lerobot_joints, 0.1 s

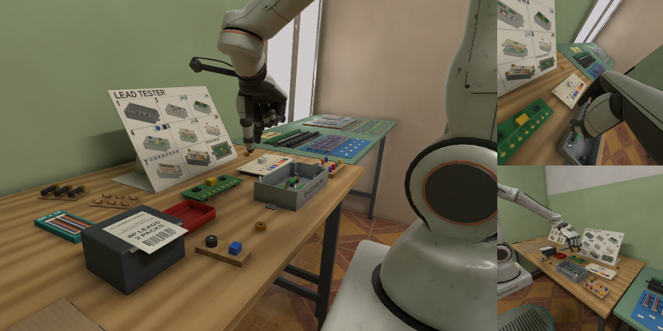R joints 11 -5 125 -70 62 81, 498 -227 144, 4 -13 -99, 22 -97 13, 23, tips 21 35 177, 21 98 178, 9 62 106, -14 57 94, -30 55 85. Torso joints 411. Base. Camera 120 428 317, 49 -82 -31, -85 -52 2
{"j1.pos": 10.6, "j2.pos": -4.7, "j3.pos": 124.8, "j4.pos": -70.2, "j5.pos": 62.0, "j6.pos": 81.3, "grip.pos": 17, "thumb_x.pos": 21.5, "thumb_y.pos": 35.3, "thumb_z.pos": 176.8, "index_x.pos": 21.5, "index_y.pos": 97.5, "index_z.pos": 177.9, "middle_x.pos": 9.1, "middle_y.pos": 61.6, "middle_z.pos": 105.8, "ring_x.pos": -14.1, "ring_y.pos": 56.8, "ring_z.pos": 94.0, "little_x.pos": -30.1, "little_y.pos": 55.2, "little_z.pos": 84.8, "t1.pos": 410.6, "forward.pos": 0.0, "left.pos": 0.0, "turn_left.pos": 0.0}

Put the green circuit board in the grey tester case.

{"j1.pos": 13.5, "j2.pos": -7.7, "j3.pos": 126.5, "j4.pos": -64.3, "j5.pos": 47.7, "j6.pos": 71.5, "grip.pos": 17, "thumb_x.pos": 21.4, "thumb_y.pos": 35.6, "thumb_z.pos": 176.6, "index_x.pos": 21.2, "index_y.pos": 97.7, "index_z.pos": 177.9, "middle_x.pos": 9.0, "middle_y.pos": 61.3, "middle_z.pos": 105.3, "ring_x.pos": -14.2, "ring_y.pos": 56.7, "ring_z.pos": 94.0, "little_x.pos": -29.7, "little_y.pos": 55.7, "little_z.pos": 84.5, "t1.pos": 410.6, "forward.pos": -0.2, "left.pos": 0.1, "turn_left.pos": 0.0}
